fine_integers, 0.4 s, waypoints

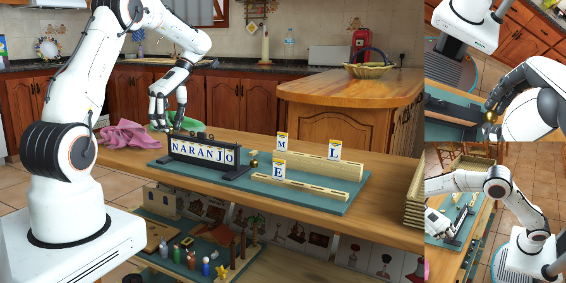R 544 121 129, 0 1 -100, -96 27 0, 22, tips 20 43 176, 34 85 178, 9 87 178, -15 61 79, -31 59 72. Camera -351 -650 425, 79 54 -29, 56 -83 -1
54421,12051,12858,-18980,24915,86,2204,2045,4261,17616,3400,8520,17814,916,8669,17759,-1475,6070,7936,-3120,5924,7216

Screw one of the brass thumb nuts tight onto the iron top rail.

54335,12177,12830,-27499,14952,-58,3683,2100,3745,17616,3399,9559,17823,916,9604,17761,-1456,5722,9071,-3059,5611,8111
